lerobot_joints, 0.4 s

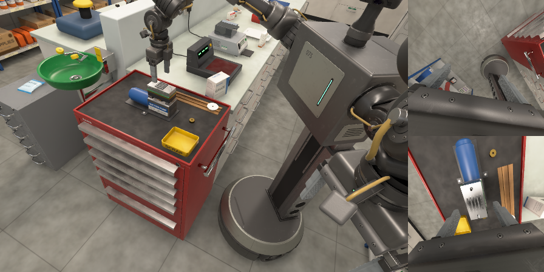R joints 119 20 -125 76 -73 32 1, 616 -250 1081, 0 0 -100, -62 -78 0, 76. L joints -13 141 19 99 -78 48 119, 420 479 1256, 0 0 -100, 0 -100 0, 110. Torso joints 753. Camera 664 564 1576, -22 -66 -72, -97 21 10
{"right_j1.pos": 118.6, "right_j2.pos": 19.6, "right_j3.pos": -125.4, "right_j4.pos": 75.7, "right_j5.pos": -72.6, "right_j6.pos": 32.1, "right_j7.pos": 1.1, "right_grip.pos": 69, "left_j1.pos": -13.1, "left_j2.pos": 141.0, "left_j3.pos": 19.0, "left_j4.pos": 99.1, "left_j5.pos": -78.4, "left_j6.pos": 48.1, "left_j7.pos": 119.4, "left_grip.pos": 100, "t1.pos": 752.9}

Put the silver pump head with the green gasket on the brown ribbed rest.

{"right_j1.pos": 112.6, "right_j2.pos": 20.6, "right_j3.pos": -124.2, "right_j4.pos": 77.9, "right_j5.pos": -69.0, "right_j6.pos": 26.0, "right_j7.pos": 4.3, "right_grip.pos": 69, "left_j1.pos": -13.0, "left_j2.pos": 140.9, "left_j3.pos": 19.0, "left_j4.pos": 99.2, "left_j5.pos": -78.4, "left_j6.pos": 48.1, "left_j7.pos": 119.4, "left_grip.pos": 100, "t1.pos": 753.1}
